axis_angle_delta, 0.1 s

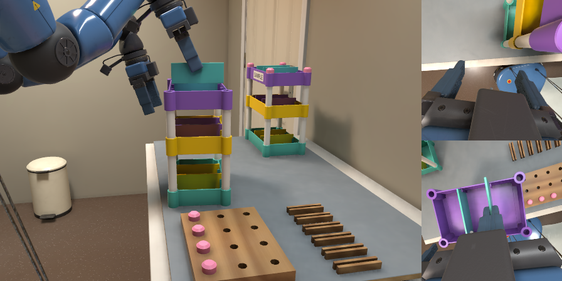R 509 90 324, 40 -11 -91, -25 -97 0, 3. L 447 297 197, 27 -11 -96, -39 -92 0, 94. Base. Camera 272 -682 394, 32 90 -29, 94 -33 0

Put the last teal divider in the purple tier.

right position: -0.1 0.0 -0.2; gripper: 0.0
left position: 0.0 0.0 0.0
base: 0.0 0.0 0.0
